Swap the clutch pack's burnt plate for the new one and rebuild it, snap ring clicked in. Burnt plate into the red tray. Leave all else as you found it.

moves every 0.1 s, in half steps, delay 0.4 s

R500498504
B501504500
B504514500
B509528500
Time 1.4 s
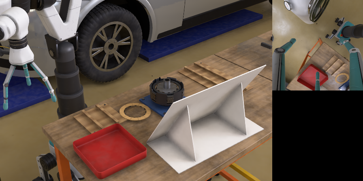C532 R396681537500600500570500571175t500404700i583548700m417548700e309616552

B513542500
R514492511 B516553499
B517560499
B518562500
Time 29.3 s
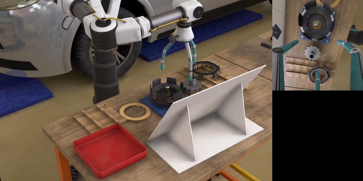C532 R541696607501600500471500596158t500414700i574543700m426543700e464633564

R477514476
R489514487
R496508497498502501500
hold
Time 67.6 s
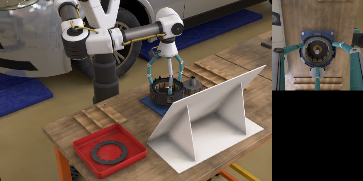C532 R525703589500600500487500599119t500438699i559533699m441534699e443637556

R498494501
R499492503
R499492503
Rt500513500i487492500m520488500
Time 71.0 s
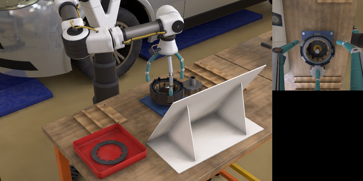C532 R525701588500600500487500599155t500416700i573542700m427542699e443636556

hold
hold
Rt500502500i498499500m502499500
Rt500507500i493496500m507496500
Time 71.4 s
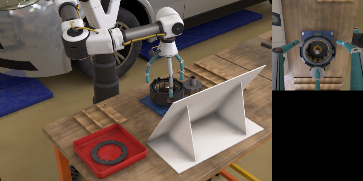C532 R525703588500600500487500599155t500416700i573542700m427542699e442637556

Rt500511500i490494500m511494500
Rt500511500i490494500m511494500
Rt500511500i490494500m511494500
Rt500511500i490494500m511494500
Rt500505500i499500500m501499500
Ri494497501m506496501
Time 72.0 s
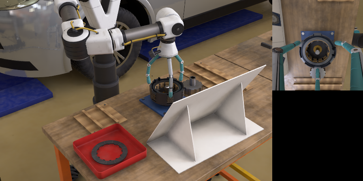C532 R525703588500600500487500599139t500424700i566538700m434538699e442637556

Rt500505500i491495501m509494501
R500506504m510494501
R499516503t500508500i489493500m512493500
R499524503t500510500i487493500m513493500
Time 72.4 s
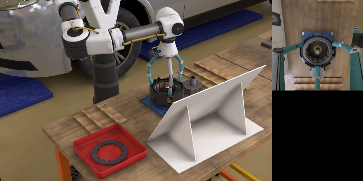C532 R525703588500600500487500599121t500434699i559534699m442534699e442637556

R498530501t500511500i484492500m515492500
R498522501t500512500i483491500m516491500
R498512501t500513500m517491500
R498504501
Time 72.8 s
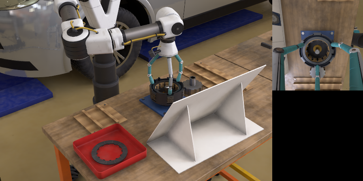C532 R525703589500600500487500599111t500438699i555531699m447530699e442637556

R498498501
R496494502
R497490504
hold
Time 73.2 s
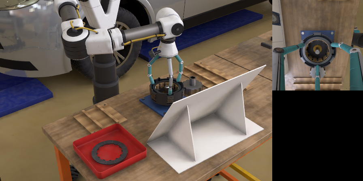C532 R525703588500600501487500599111t500439699i554531699m447530699e442637556

hold
hold
R499494503t500510500i485491500m516491500
Rt500504501i492495501m509495501
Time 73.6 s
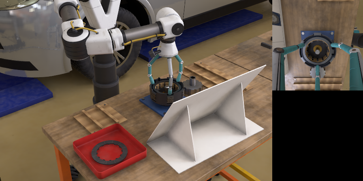C532 R525703588500600500487500599110t500439699i554532699m446531699e442637556

R499496503t500496501i501500501m499501501
Rt500493500i505502500m495503500
R499488503i506503500
R503476505i504502499
R517464516
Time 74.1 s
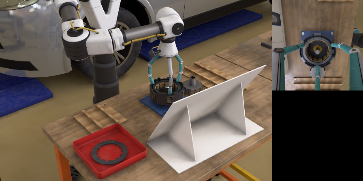C532 R525703588500600500487500599110t500439699i554531699m446531700e442637556

R535464532
R561474552
R583484571
R597492580
